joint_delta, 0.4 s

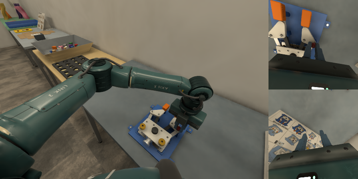R joints 102 77 -87 117 -81 102 -69, 370 -350 199, 0 0 -100, 94 34 0, 44. L joints 87 -2 -95 84 -93 86 57, 399 -98 69, 0 1 -100, -48 -88 0, 14. Torso joints 347. Base. Head 15 40. Camera 111 21 485, 74 19 -64, 25 -97 0

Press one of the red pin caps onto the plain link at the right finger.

R499499500498500500499500 L493499495495494493497492 B500500500 E500500
